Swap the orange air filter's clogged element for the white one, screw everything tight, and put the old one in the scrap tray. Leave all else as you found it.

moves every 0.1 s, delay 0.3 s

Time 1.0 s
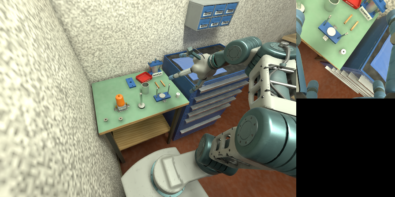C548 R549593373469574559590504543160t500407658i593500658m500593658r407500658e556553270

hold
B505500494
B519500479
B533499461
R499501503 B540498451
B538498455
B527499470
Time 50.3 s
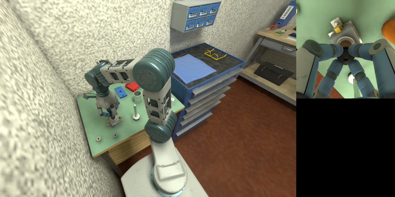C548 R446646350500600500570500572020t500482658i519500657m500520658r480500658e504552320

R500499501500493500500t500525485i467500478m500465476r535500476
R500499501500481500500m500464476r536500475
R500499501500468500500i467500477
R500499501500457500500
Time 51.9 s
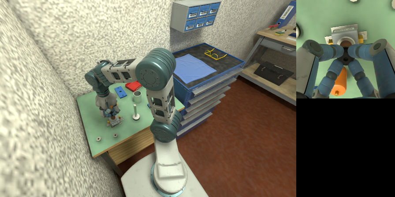C548 R446646350500600500402500519018t500482658i519500657m500519657r481500658e506553323

R499499500500448500500
R499499500500448501500
R499499500500449500500
R499499500501449500500
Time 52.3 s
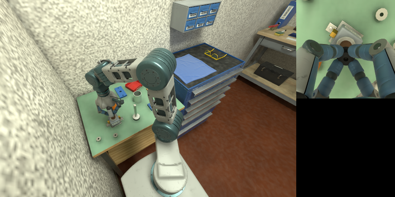C548 R446646350500600500416500446018t500482658i519500657m500520657r481500658e506553323

R499499500501448500500
R499498500500448500500
R499498500500449500500
R499497499500449500500
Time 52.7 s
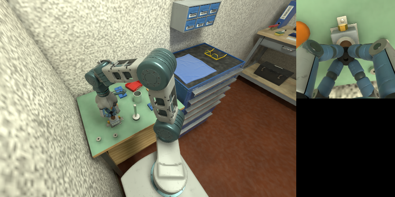C548 R446646351500600500477500403018t500482658i519500657m500520657r481500658e507553323

R499497499500453501500
R500497500500461500500
R500499500500474500500
R500500500500488500500
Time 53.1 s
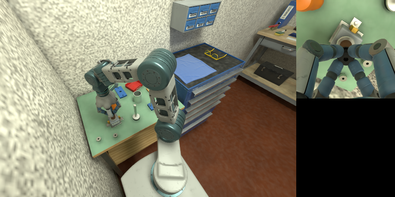C548 R446645350500600500548500412018t500482657i519500657m500520657r481500658e507553324

hold
hold
hold
hold
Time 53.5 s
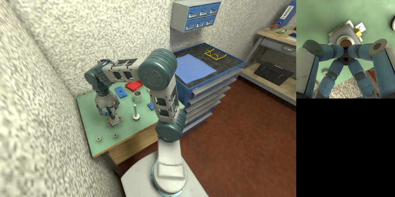C548 R446645350500600500568500427018t500482657i518500657m500520657r481500658e507554324

hold
R500501500
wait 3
R497489501500503500500
R491480504500506500500
R472481512500510500500e480507508
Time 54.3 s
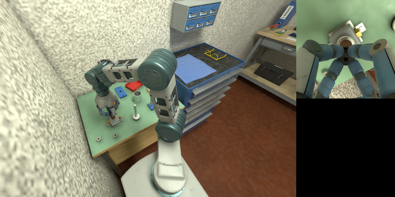C548 R446645351500600500568500426018t500482657i518500657m500520657r481500658e507554324

R454489520500514500500
R444499524500516500500
R444507523500515500500
R455521519500513500500t500524486m500464475
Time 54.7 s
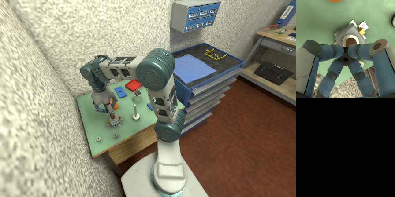C548 R437638354500600500559500419018t500482657i518500657m500520657r481500658e498556327

R468534514501510500500
R482543508501507501500
R493547503501504501500
R500543501501503501500
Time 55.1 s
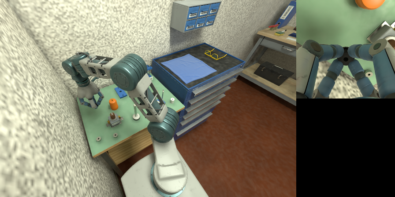C548 R417644363501600499541499409018t500482657i518500657m500520657r481500658e479565333

R501536500
R501525499500501501500
R501517500
R500508500
